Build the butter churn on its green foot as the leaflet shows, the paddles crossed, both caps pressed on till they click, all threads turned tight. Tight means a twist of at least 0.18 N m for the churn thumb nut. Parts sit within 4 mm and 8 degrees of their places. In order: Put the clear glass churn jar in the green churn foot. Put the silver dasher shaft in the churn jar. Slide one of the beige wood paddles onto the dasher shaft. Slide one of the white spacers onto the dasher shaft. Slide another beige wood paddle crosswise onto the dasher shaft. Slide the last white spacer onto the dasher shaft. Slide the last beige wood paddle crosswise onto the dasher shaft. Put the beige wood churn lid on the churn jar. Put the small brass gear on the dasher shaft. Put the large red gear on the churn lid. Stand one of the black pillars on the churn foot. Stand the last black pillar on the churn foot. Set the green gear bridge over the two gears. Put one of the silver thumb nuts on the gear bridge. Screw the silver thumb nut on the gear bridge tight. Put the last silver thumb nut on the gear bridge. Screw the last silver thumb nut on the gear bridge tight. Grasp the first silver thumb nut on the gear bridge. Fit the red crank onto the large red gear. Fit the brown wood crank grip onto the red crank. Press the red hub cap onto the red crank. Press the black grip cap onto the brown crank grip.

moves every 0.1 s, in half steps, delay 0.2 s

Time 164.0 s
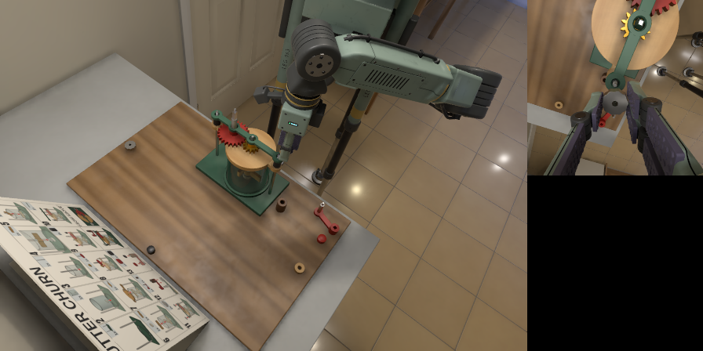C557 R527646360499600500530500595027e612612375

R492504502
R493504503
R493506503
R493508503
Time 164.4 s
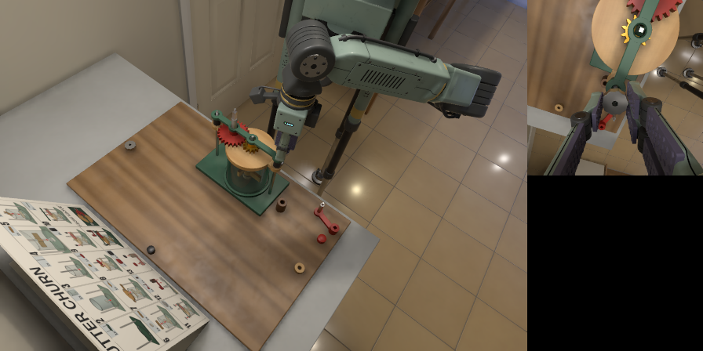C557 R525647360499600500530500595027e611611374

R494508501
R497508501
R500508500
R500508500
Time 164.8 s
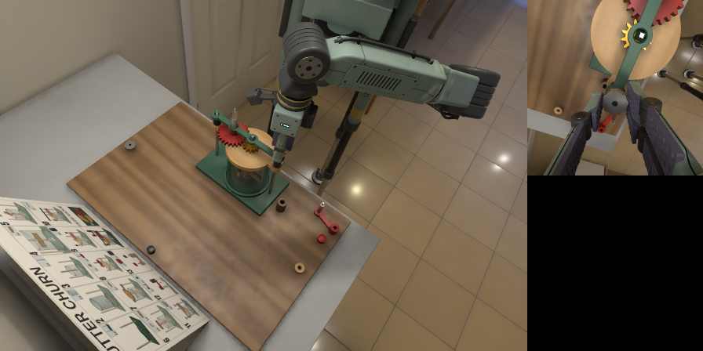C557 R524648361499600500530500595027e611611374

R500506500
R500500500
hold
hold
hold
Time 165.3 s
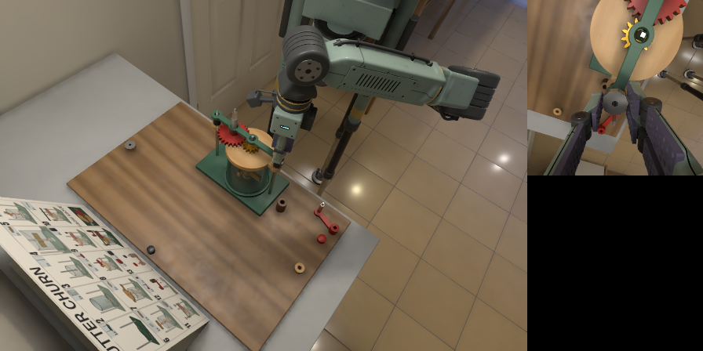C557 R524649361499600500530501595027e611612374

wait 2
R500500500501548498500
R500500500501596498500e490534475
R500502500500614500500e496526483
R500502500500614500500e498512492
R500502500500616500500e498504496
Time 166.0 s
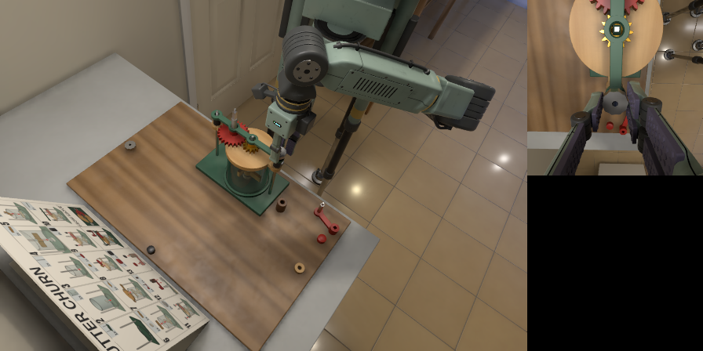C557 R524649361499600500568500573027e610616371

R500502500500616500500e501496503
R500502500500614500500e498502499
R500502500500614500500e499504497
R500502500500614500500e500500500
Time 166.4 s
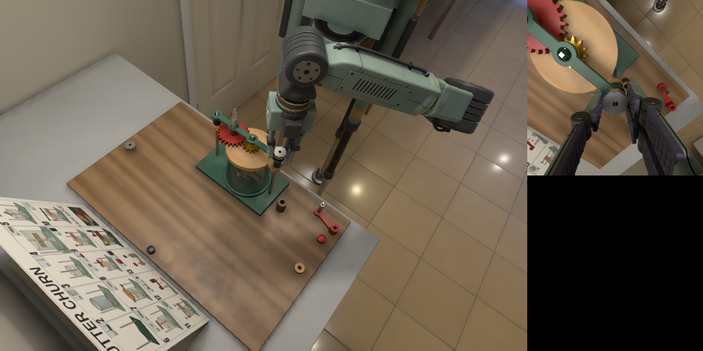C557 R524650361500600500600500496027e610617370

R500502500500616500500e501496503
R500502500500614500500e501496503
R500502500500616500500e499504497
R500502500500614500500e499504497
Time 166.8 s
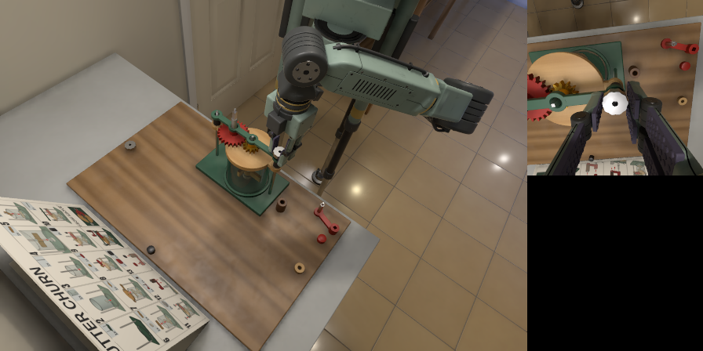C557 R524650360500600501562500422027e609617370

R500502500500616500500e502496504
R500502500500616500500e502498501
R500500500500614500500e498500499
R500502500500616500500e501504498
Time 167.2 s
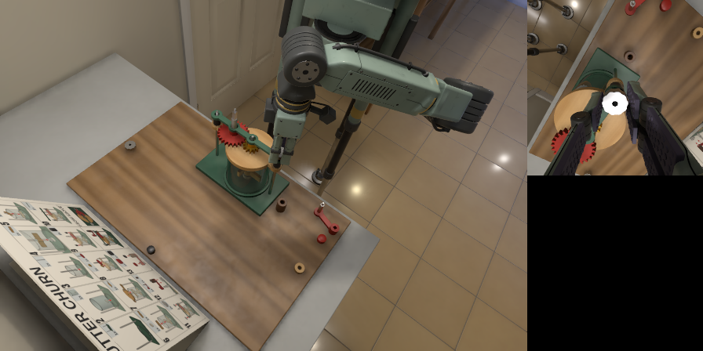C557 R524650360500600500482500402027e609617370

R500502500500614500500e502500501
R500502500500616500500e501504498
R500502500500616500500e500502500
R500502500500616500500e501504498
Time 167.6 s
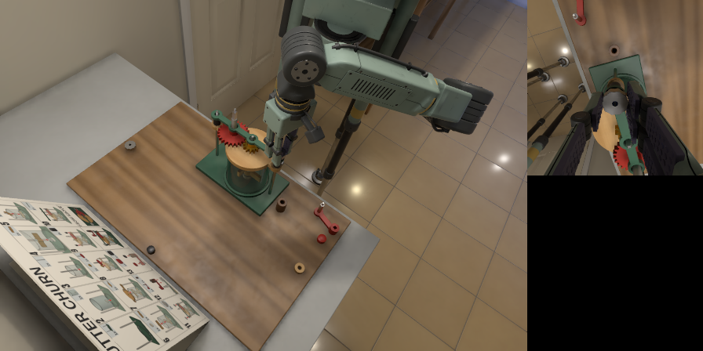C557 R524650360501600500419500441027e609617369

R500502500500616500500e502500501
R500502500500616500500e502494504
R500502500500616500500e500502500
R500502500500616500500e499510494
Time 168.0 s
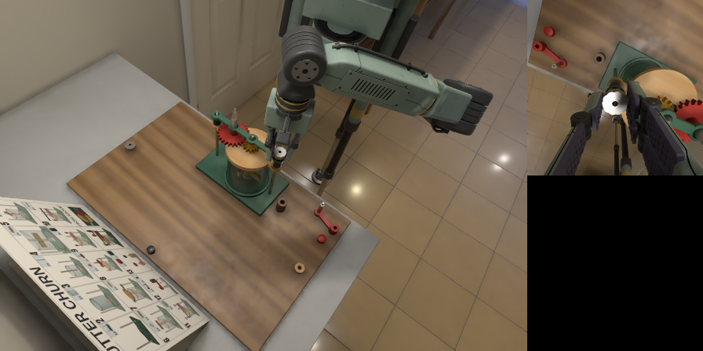C557 R524650360500600499405500533027e609617369

R500502500500608500510e493526484
R500502500500566500500
hold
R500500500500504500500
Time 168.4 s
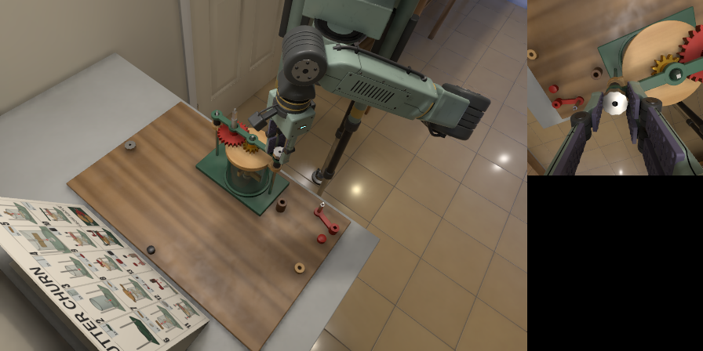C557 R524650360500600499451501587027e609619368

R500498500500492500500
R500500500500452500500e507470519
R500500500500408500500e514446535
R500498500500388500500e513436544
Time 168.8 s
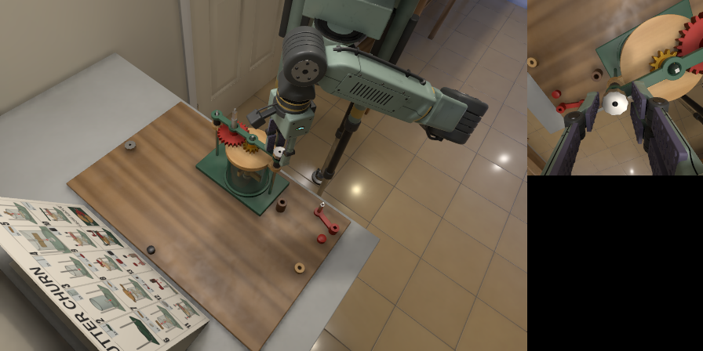C557 R524650360500600500456500590037e608621367

R500498500500384500500
R500500500500386500500e506472520
R500500500500384500500e502494504
R501502498499386502500e502508497
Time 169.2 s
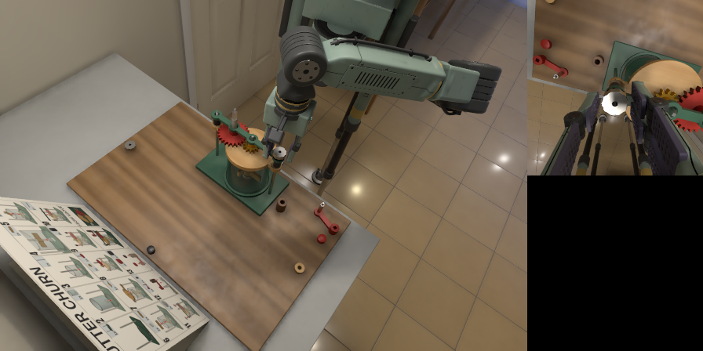C557 R524650361501600500404501528037e611609375

R501500498500386500500e501504498
R502500501500384500500e501502498
R499500502500384500500e501502498
R500500500500384500500e501498503
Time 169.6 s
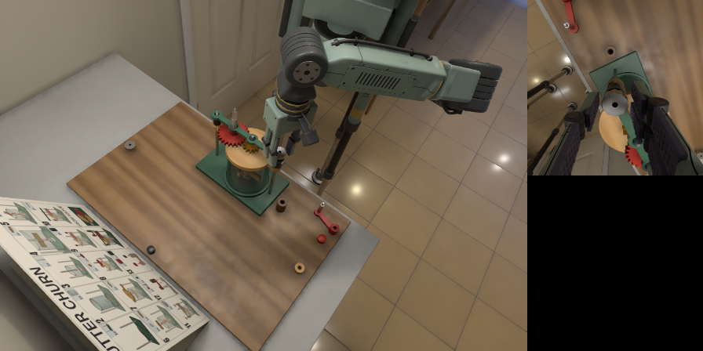C557 R524650360501600500415500447037e611609375

R500500500500386500500e501498503
R500500500500384500500e501504498
R500500500500384500500e499506494
R500500500500386500500e503498502
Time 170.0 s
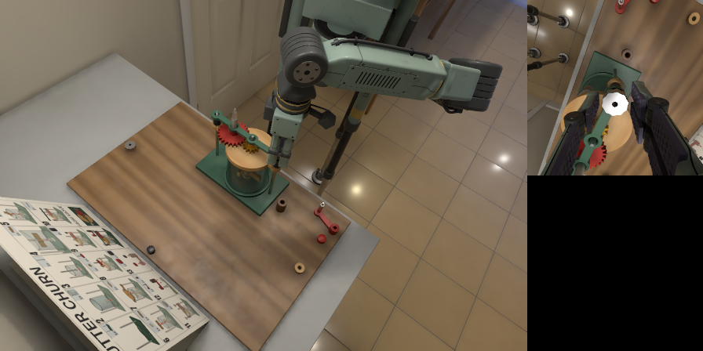C557 R524650361500600500487500401037e611608376

R500500500500384500500e502496504
R500500500500386500500e500502500
R500500500500386500500e500508496
R500500500500384500500e500500500
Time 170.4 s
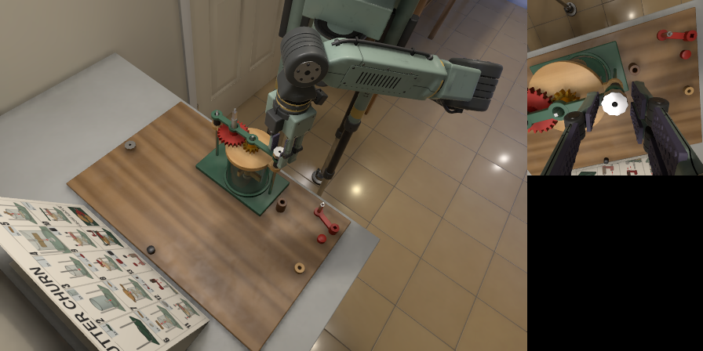C557 R524650361500600500566500425037e611608376

R499500502500384500500e501496503
R499500502500384500500e502500501
R500500500500386500500e501502498
R500500500500384500500e501502498
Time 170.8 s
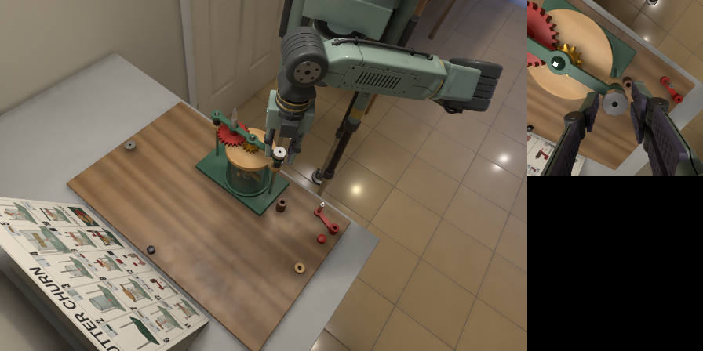C557 R524650361500600500600500501037e611608376

R500500500500386500500e501502498
R500500500500382500500e502490508
R498500499500394500481
R500500500500434500500
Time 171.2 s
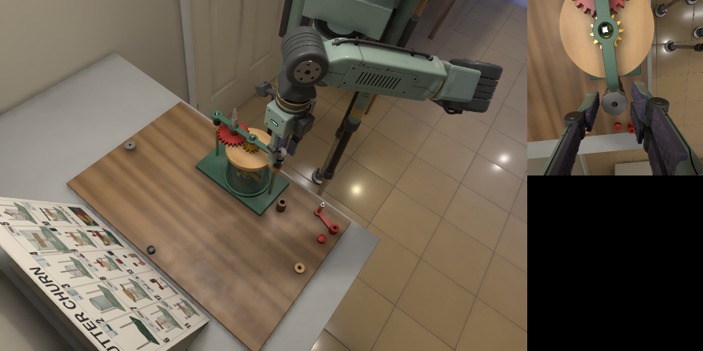C557 R524650361500600500564500577037e611609375

R500498500500476500500
hold
R500500500
hold
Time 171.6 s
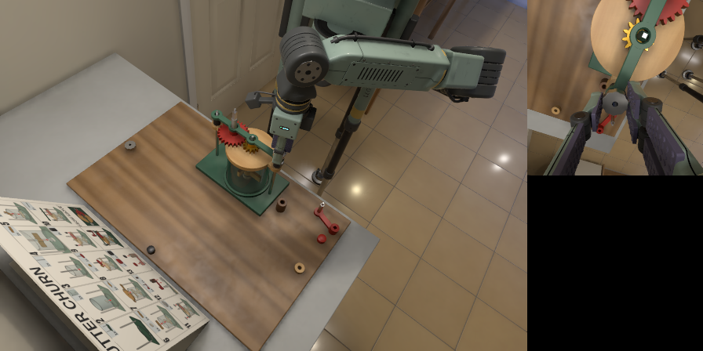C557 R524650361500600500528500596027e611604379

hold
hold
hold
hold
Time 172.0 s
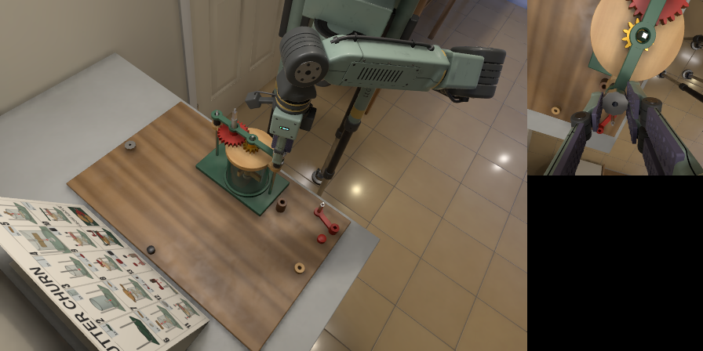C557 R524650361500600500528500596027e611604379

R500500500500548500500
R500500500500594500500
R500500500500612500500e494562456
R500500500500612500500
R500500500500616500500e493536477
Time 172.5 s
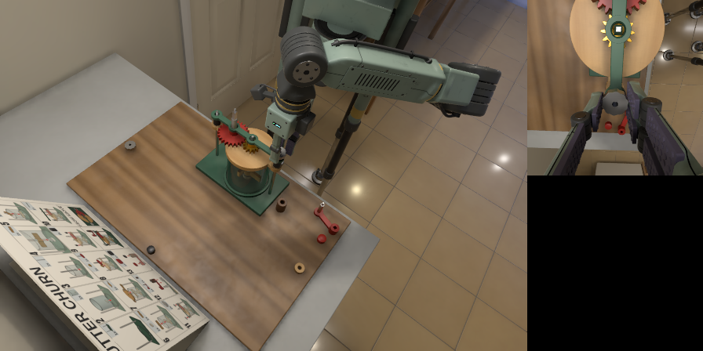C557 R524650361500600500566500575027e611610374

R500500500502612501500e503504499
R500500500502614501500e505498503
R500500500500614500500e502498501
R500500500500616500500e501502498
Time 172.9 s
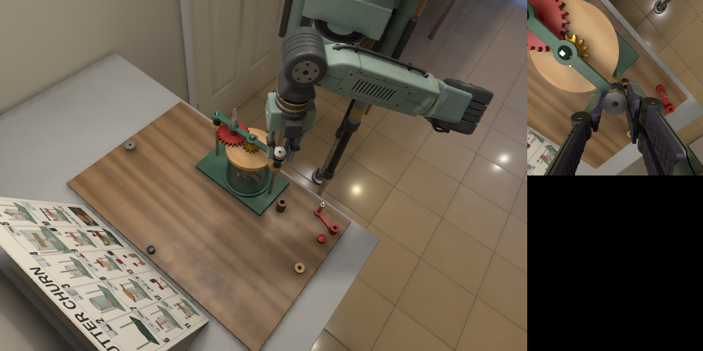C557 R524650361500600500600500500027e609617370

R500500500500612500500e502500501
R500500500500616500500e502494504
R500500500500614500500e500500500
R500500500500612500500e496506495
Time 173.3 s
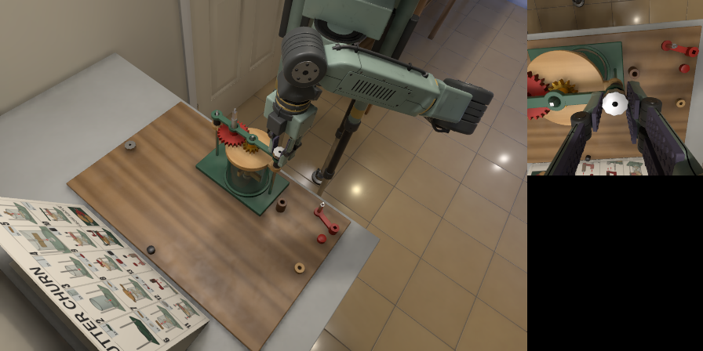C557 R524650361500600500565500424027e609617369

R500500500500614500500e503504499
R500500500500614500500e502494504
R500500500500614500500e500500500
R500500500500616500500e500502500
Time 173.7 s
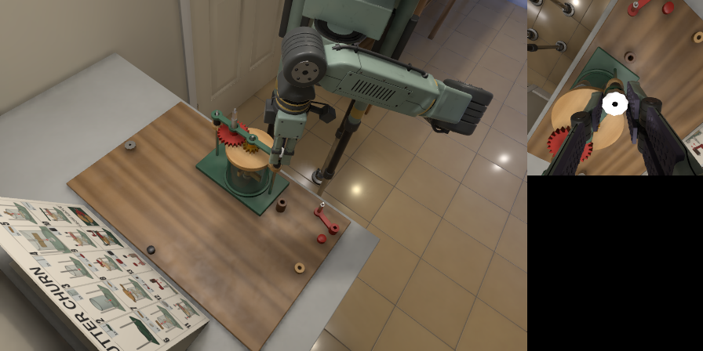C557 R524650360500600500486500401027e609617369

R500500500500614500500e497498501
R500500500500612500500e501496503
R500500500500616500500e499504497
R500500500500614500500e499504497
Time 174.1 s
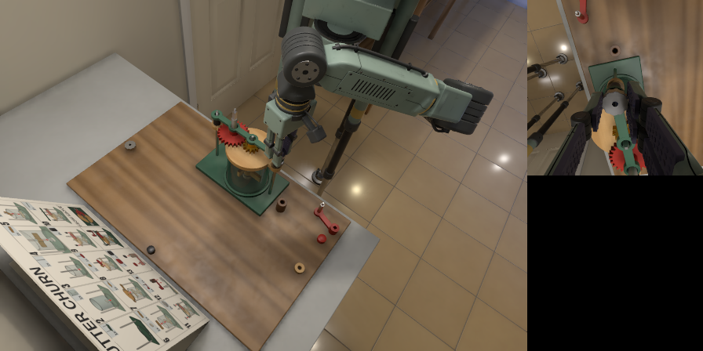C557 R524650360500600500423500437027e609617370

R500500500500614500500e500500500
R500500500500614500500e501496503
R500500500500614500500e498502499
R500500500500616500500e499510494
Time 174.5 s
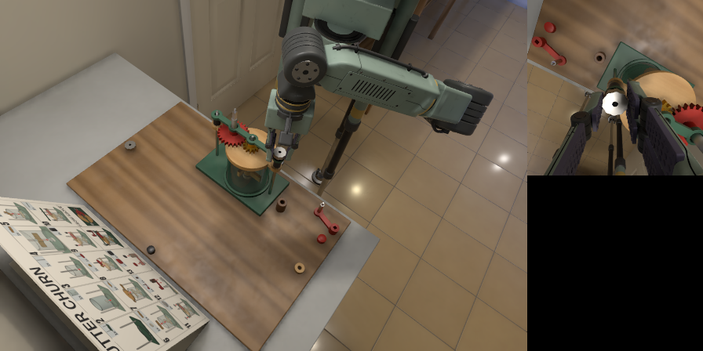C557 R524650360500600500404500527027e609617369

R500500500500608500510e492526483
R500500500500566500500
R500500500500524500500
hold
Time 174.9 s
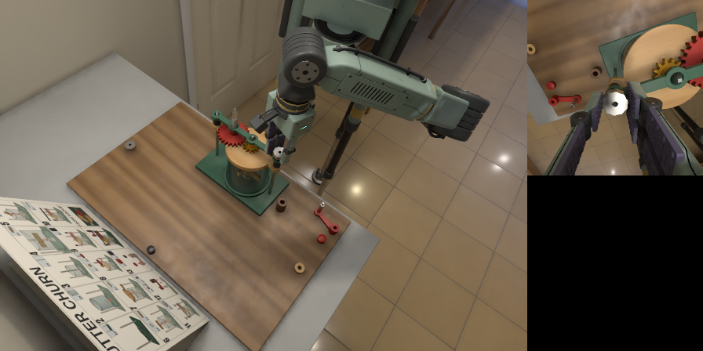C557 R524650360500600500446500584027e609620368

R499500502500492500500
R500500500500452500500e507470519
R500500500500408500500e514446535
R500500500500386500500e513434544
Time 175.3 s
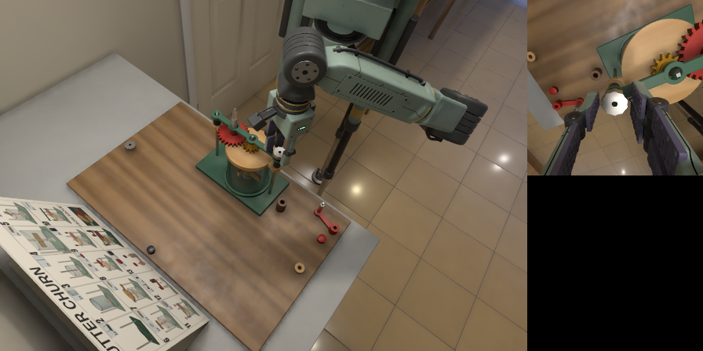C557 R524650361500600500450500587037e608621367

R501500498500384500500
R501500498500384500500e505470522
R500498500500384500500e501492506
R500500500500384500500e501502498
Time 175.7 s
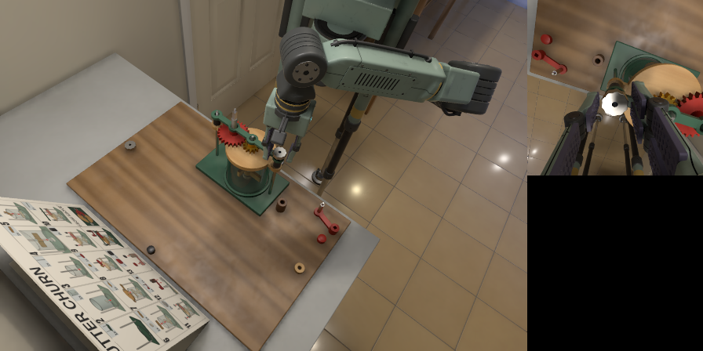C557 R524650360501600500403501522037e611609375

R500500500500386500500e502506497
R502500501500384500500e502506497
R502500501500386500500e502496504
R500500500500384500500e502496504
